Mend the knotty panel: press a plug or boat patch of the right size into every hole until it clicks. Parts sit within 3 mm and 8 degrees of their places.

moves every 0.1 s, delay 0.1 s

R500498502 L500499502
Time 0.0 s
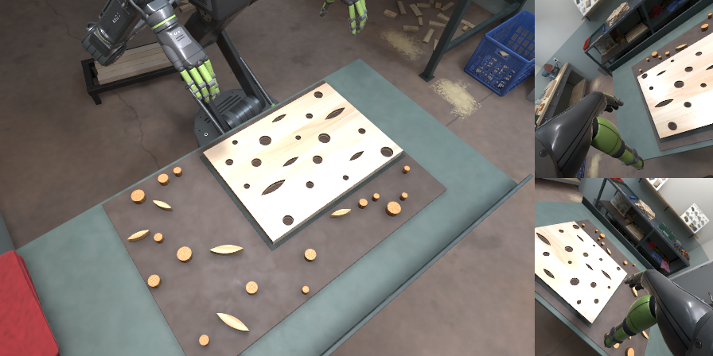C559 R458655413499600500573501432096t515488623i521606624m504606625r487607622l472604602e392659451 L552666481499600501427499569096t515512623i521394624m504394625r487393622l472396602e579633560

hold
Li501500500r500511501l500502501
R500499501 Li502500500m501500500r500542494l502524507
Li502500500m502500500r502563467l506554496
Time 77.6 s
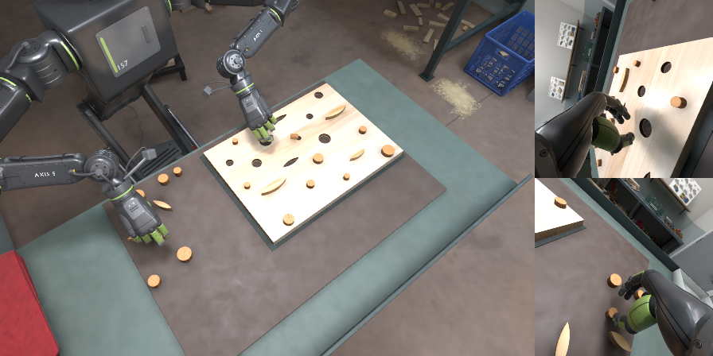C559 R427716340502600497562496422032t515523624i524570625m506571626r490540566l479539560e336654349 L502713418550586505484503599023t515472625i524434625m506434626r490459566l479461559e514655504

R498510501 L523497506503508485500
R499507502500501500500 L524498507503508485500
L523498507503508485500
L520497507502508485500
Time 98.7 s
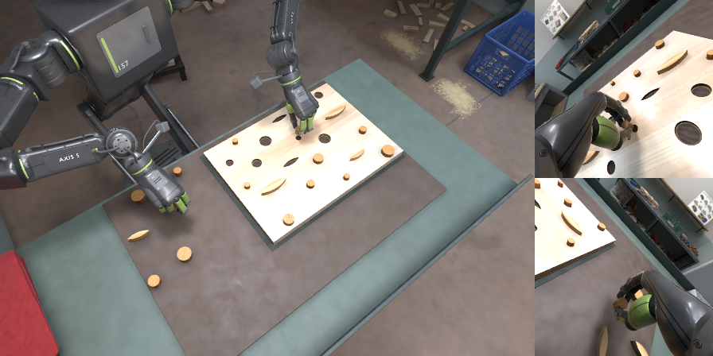C559 R443711362502600497579497439015t515532624i524563625m506563625r490541558l479540552e354652346 L524715421502600497440503580009t515464624i524440625m506442625r490459557l479459552e513644516

R530499541501490499500t501514496i499493498m500493497r499501499l500501499e544502501 L501510500t501488496i499507498r500499499l500499499
R530500541501490500500e545502503 L499506501t501487496
R529500541500490500500r500502499l500501499e545501506 L499501501t501486495i499508497m500506497r499498499
R529499541500490499500t501513496i499494498m500494498e543501508 Li498508497
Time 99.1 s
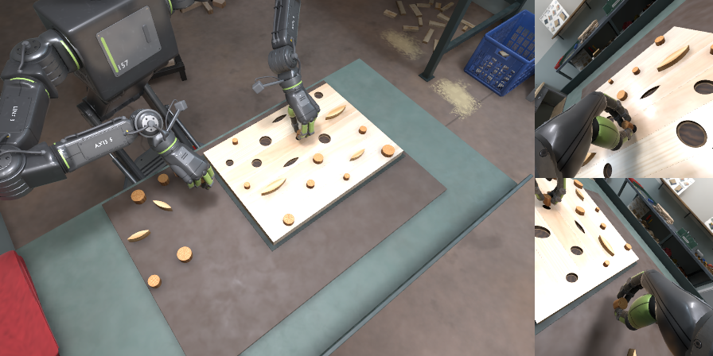C559 R459711382502600498589497454015t515532624i524563625m506562625r490542556l478542551e374652347 L525718421502600497440503580008t515464624i524440625m506442624r490458556l478458551e513645515

R528500539500490500500e542502511 Lt501487496m500505498
R525500534500490500500e535502510
R519501527500490499500t501511496e525502509
R513504518500490499500
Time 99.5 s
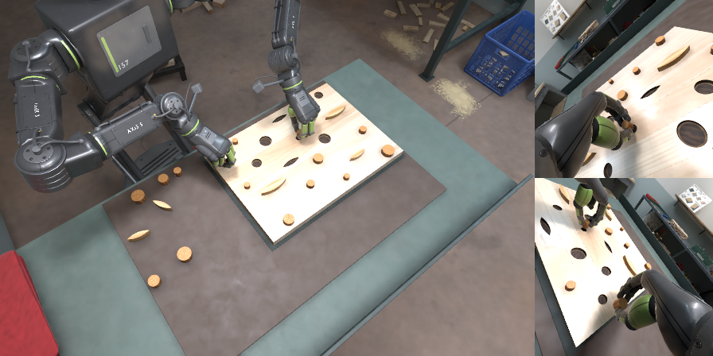C559 R470712396503600498595497468015t515532624i524563625m506563625r490543556l478542551e389653351 L525718421502600497440503580009t515464624i523440625m506441625r490457556l478458551e513645516

R507507511500491499500 Lt501488496i499507498
R503509506501493499500t501515495i499493498m500492497
R500509502501495500500t501518494i498491497m499491496 Lt501489496
R499505500t501519494
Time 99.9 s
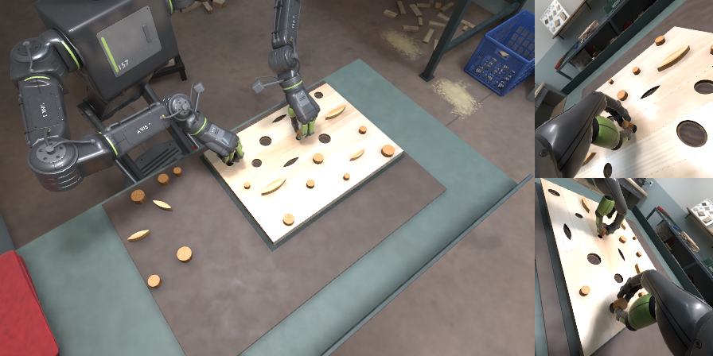C559 R472716398503600499597497477015t515532623i524563625m506562625r490543556l478542551e391655352 L525718421502600497440503580009t515464624i524440625m506441625r490457556l478458551e513645516

Lt500490496i499506498m500504498
Ri499490497m500491496
Rt502518494i499491497 Lt501488496i499507498m500505498
Rt502517495 Lt501486495i498508497m499506497
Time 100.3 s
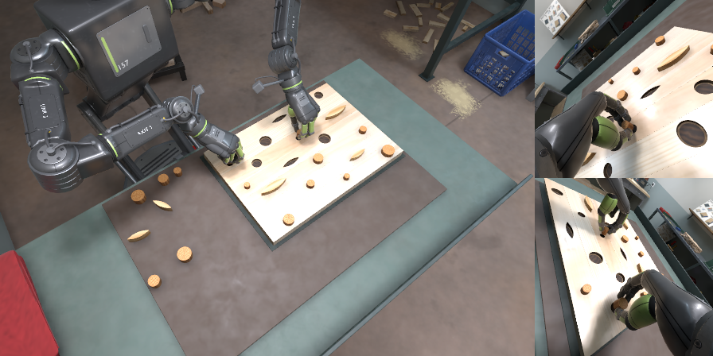C559 R472716398503600500597497477014t515533624i524563625m505562625r490543556l478542551e391656352 L525718421502600497440503580009t515464623i524440625m507441624r490457556l478458551e513645516

Rt501516495i499492498m500492497 Lt502484494i498509497m499507497
Rt501515495
Rt501514495i499493498m500493497 Lt502483494m500507497
Rt501512496i499494498m500494497 Li498510497
